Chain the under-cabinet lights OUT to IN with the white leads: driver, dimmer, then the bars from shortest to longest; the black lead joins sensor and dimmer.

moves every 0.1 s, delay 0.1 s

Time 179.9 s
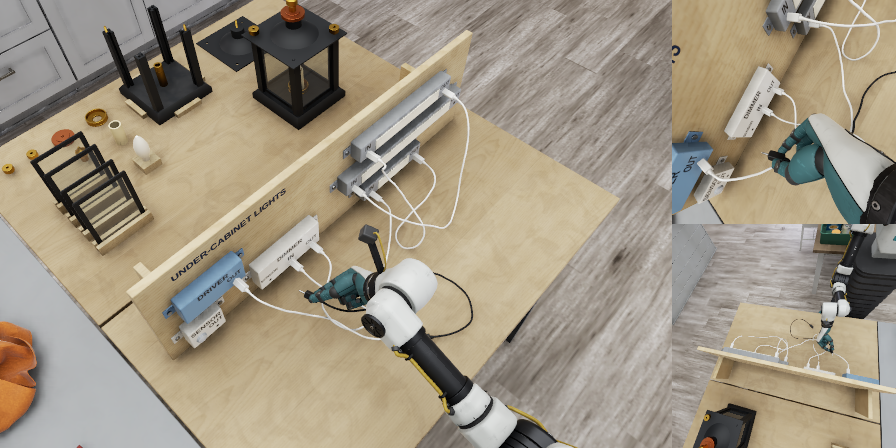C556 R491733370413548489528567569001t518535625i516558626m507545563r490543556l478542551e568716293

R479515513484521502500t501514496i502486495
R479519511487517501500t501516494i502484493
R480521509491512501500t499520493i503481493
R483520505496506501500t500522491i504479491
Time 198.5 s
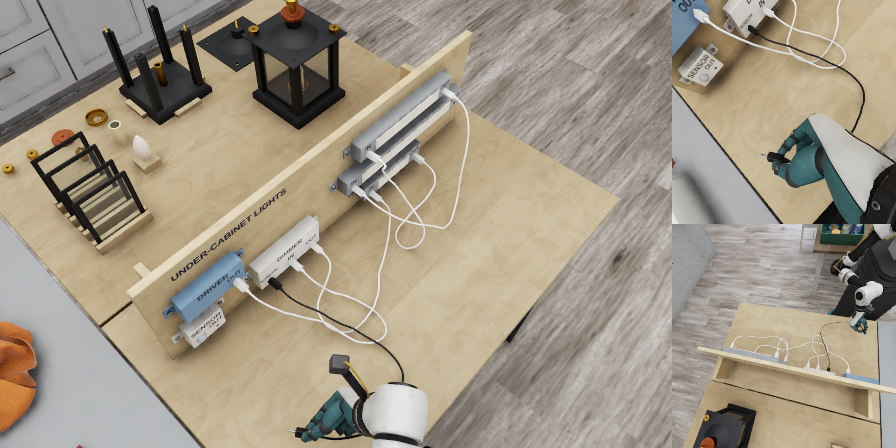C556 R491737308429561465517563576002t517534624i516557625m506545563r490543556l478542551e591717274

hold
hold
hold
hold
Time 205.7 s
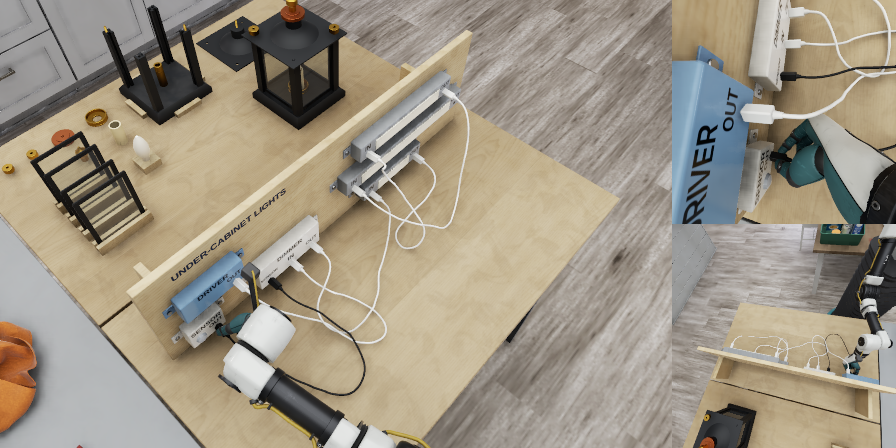C556 R448747357418557508553568551001t514536623i516558625m506545563r490543556l478542551e530711282

Rt499498500i499503500
Rt499496500i499505500
Rt500493500i499507499m500499505r500498504l501498503
Rt501493501m500499504r500499504l501497504
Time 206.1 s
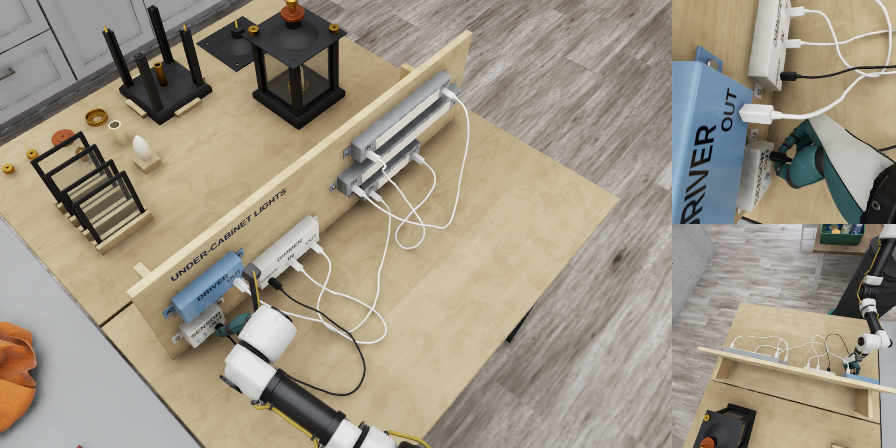C556 R448747357418557508553568551006t513533623i515562626m506545563r490543556l478542551e530711282

Rt502496501i500503500m500499507r500498507l500499503
Rm500500504r500500504l501498503
Rm500501504r500500504l501498503
Rm500500502r500500502l501499503
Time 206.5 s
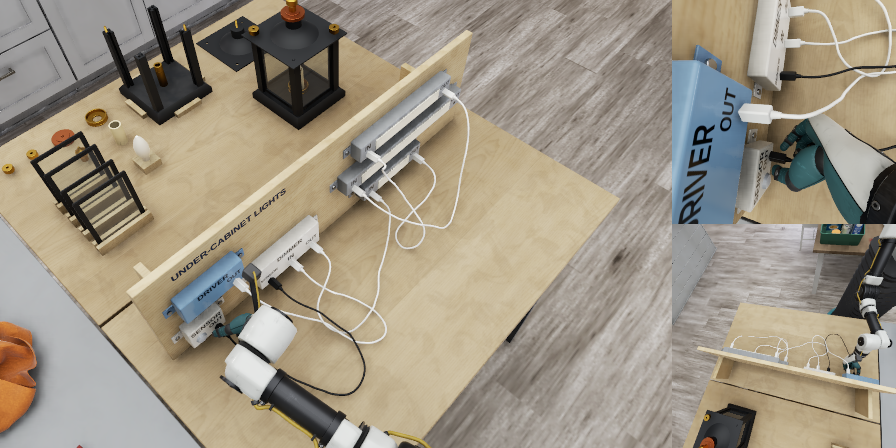C556 R448747357418557508553568551013t514527624i515567625m506544570r490541562l478539556e530711282

Rm500500502r500500502
Rm500500502r500500502l500500501
R502498498m500500502l500500501
R508496494m500500502r500499501l500500501
R516494488
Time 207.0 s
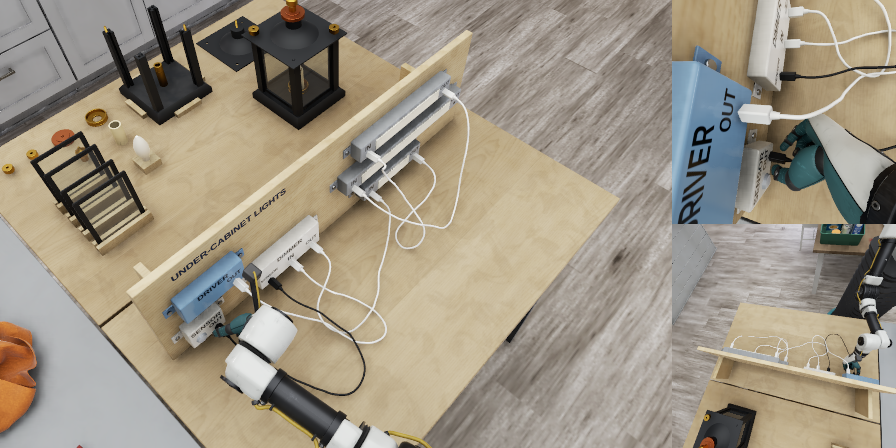C556 R449747357418557508553568551013t514527624i515567625m507544573r490541566l478538559e532711282

R526491481m500500501
R533489475
R536487470
R537487468500501500500
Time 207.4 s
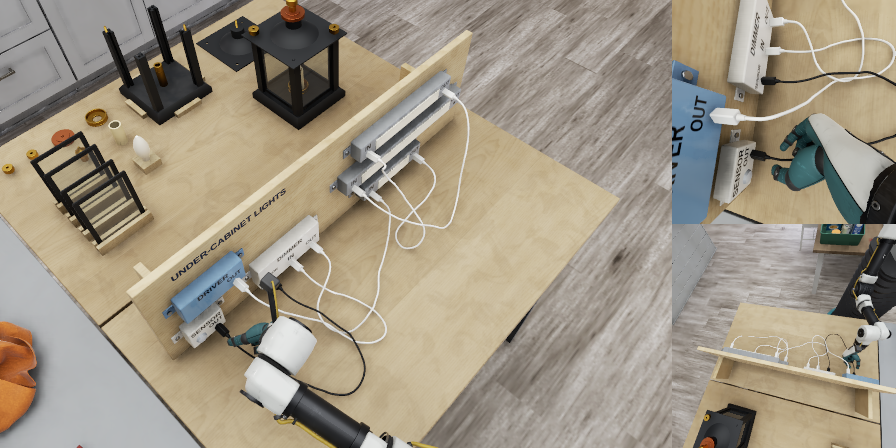C556 R460744349418557509553568551013t514527624i515567625m507544574r490540566l478539559e546719277

R537486466
R536485465
R531484468
R525484472
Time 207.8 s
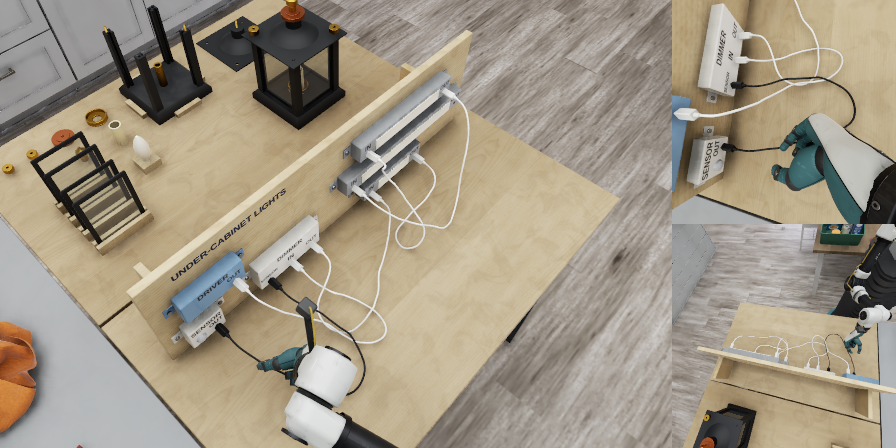C556 R476738335419557510554568550013t514527624i515567625m507544574r490540566l478539559e563723271

R513485480
R503486488500499500500
R496490496
R494494500499499500500
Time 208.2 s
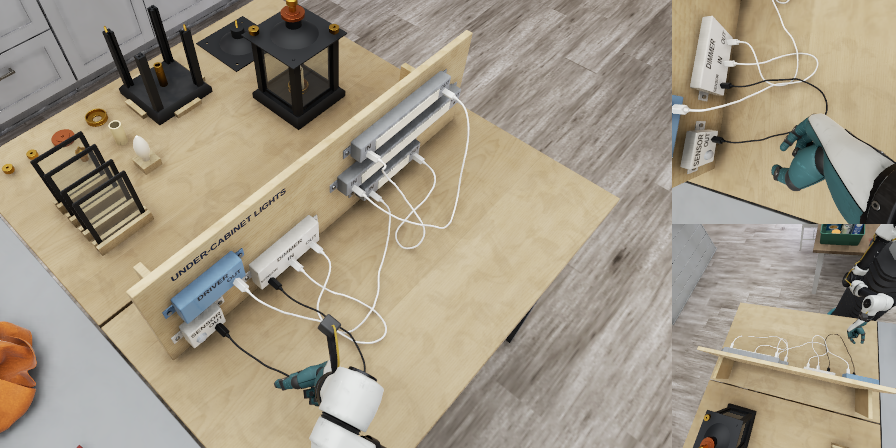C556 R481732328418557509553568551013t514527624i515567625m507544574r490540566l478539559e565723269

hold
hold
hold
hold
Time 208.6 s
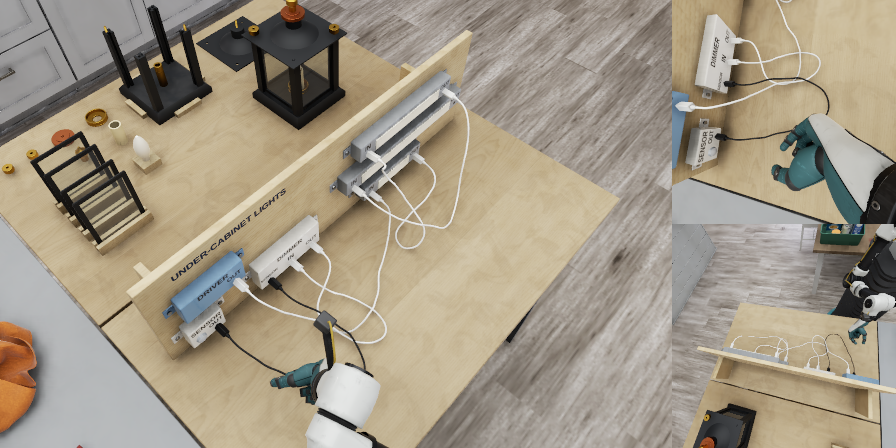C556 R480732328418557508553568550013t514527624i515567625m507544574r490540566l478539559e564723270

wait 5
R498499500
hold
hold
hold
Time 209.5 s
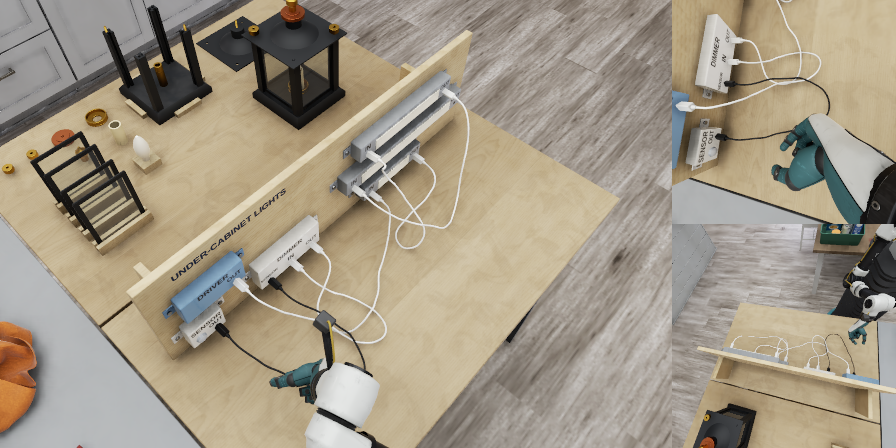C556 R479732329418557508553568550013t514527624i515567625m507544574r490540566l478539559e564723270

hold
hold
hold
hold
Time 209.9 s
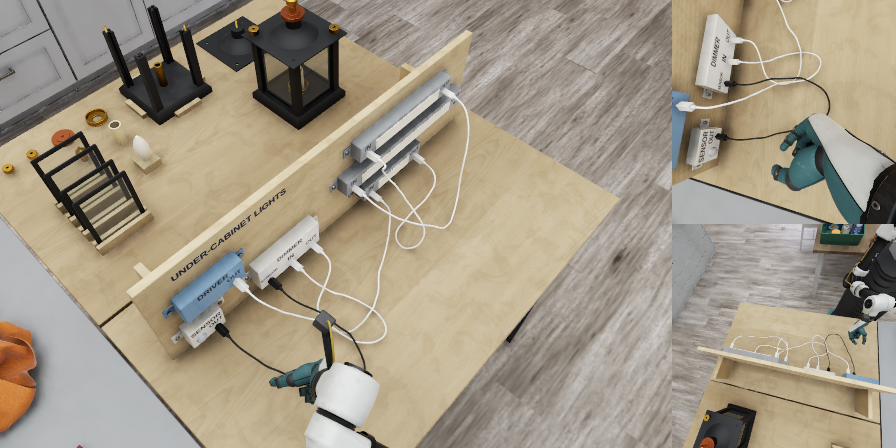C556 R479732329418557508553568550013t514527624i515567625m507544574r490540566l478539559e564723270

hold
hold
hold
hold
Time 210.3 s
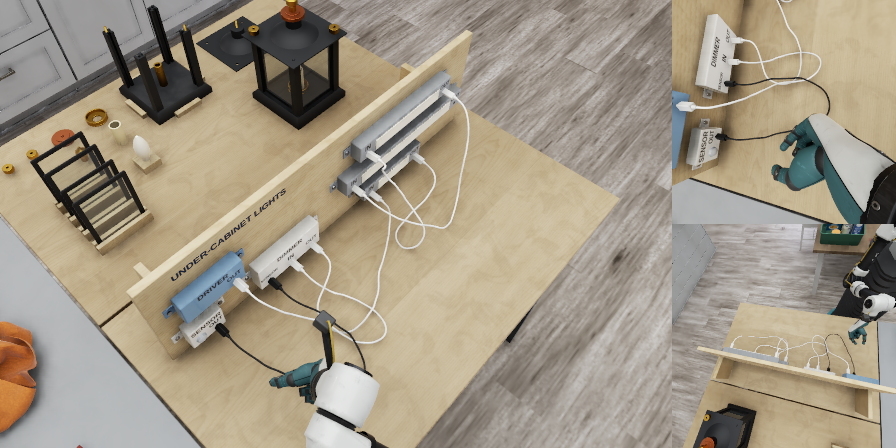C556 R479732329418557508553568550013t514527624i515567625m507544574r490540566l478539559e564723270

done
